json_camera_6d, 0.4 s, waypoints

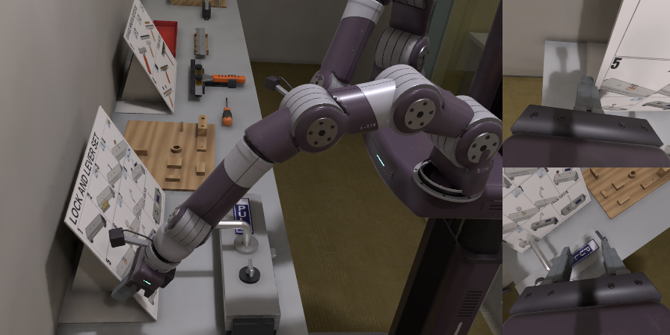R 19 -41 1185, -60 51 61, 37 -50 78, 54. L -245 238 1010, -63 63 45, 4 -56 83, 0. Base. Camera 879, 8 -82 -56
{"right": {"position": [0.019, -0.041, 1.185], "rotation": [-0.705, -0.700, -0.111, 0.371, -0.498, 0.784], "gripper": 0.054}, "left": {"position": [-0.245, 0.238, 1.010], "rotation": [-0.772, -0.545, -0.328, 0.042, -0.558, 0.829], "gripper": 0.000}, "base": [0.000, 0.000, 0.000]}

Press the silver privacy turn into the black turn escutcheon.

{"right": {"position": [0.019, -0.041, 1.186], "rotation": [-0.705, -0.700, -0.111, 0.371, -0.498, 0.784], "gripper": 0.054}, "left": {"position": [-0.220, 0.222, 0.983], "rotation": [-0.772, -0.545, -0.327, 0.043, -0.558, 0.829], "gripper": 0.000}, "base": [0.000, 0.000, 0.000]}
